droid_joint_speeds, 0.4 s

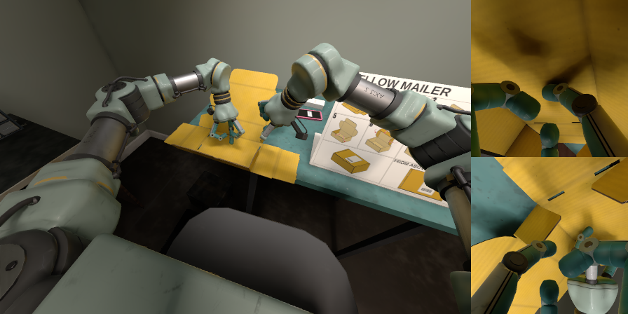R joints 90 17 -74 100 -134 100 122, 531 51 107, 31 34 -89, -38 90 21, 9, tips 0 0 147, 16 9 108, -16 9 108. L joints 89 34 -88 76 -106 113 10, 526 175 16, -27 -27 -93, 96 5 -29, 10, tips 0 -1 145, 17 -9 109, -17 -9 108. Torso joints 249. Base. Head 17 49. Camera 98 25 442, 63 19 -75, 30 -96 0

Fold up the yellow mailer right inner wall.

[-0.73, 0.45, 0.74, 0.75, -0.06, -0.25, 0.92, 0.93, 0.000, 0.000, 0.000, 0.000, 0.000, 0.000, 0.000, 0.000, 0.000, 0.00, 0.00, 0.00, 0.00, 0.00, 0.00, 0.00, 0.82, 0.000, 0.000, 0.000, 0.000, 0.000, 0.000, 0.000, 0.000, 0.000, 0.001, 0.000, 0.000, 0.000, 0.00, 0.00]
